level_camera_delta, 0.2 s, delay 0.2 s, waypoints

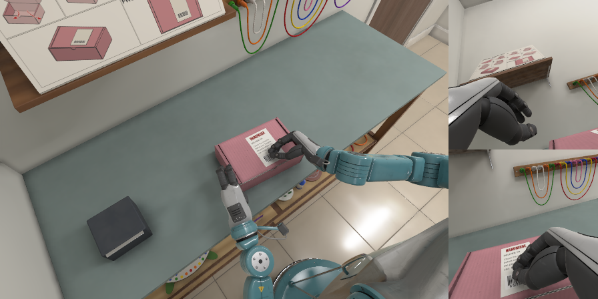R 132 659 386, -77 63 2, 2 -1 100, 0, tips 15 41 124, 21 51 125, 4 48 124. L 4 623 304, -14 37 92, 42 86 -28, 14, tips 15 -32 125, 21 -61 125, 4 -61 125. Base. Camera 1547, -2 86 52, 100 2 0

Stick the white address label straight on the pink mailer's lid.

R501496499499499498501t501503499i499498499m500500501 L500500500500501500503t500503500i500497500m501497500 B500500500
